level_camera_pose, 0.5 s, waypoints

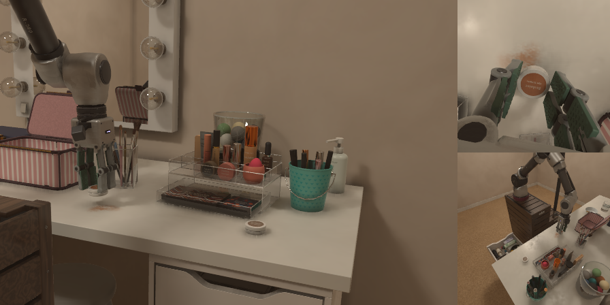R -288 289 981, 5 100 1, -91 4 41, 41. Camera 346, 1 21 98, 100 -5 0
R428572495505600501409504541041

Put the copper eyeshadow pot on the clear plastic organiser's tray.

R443552501524597493411524540036
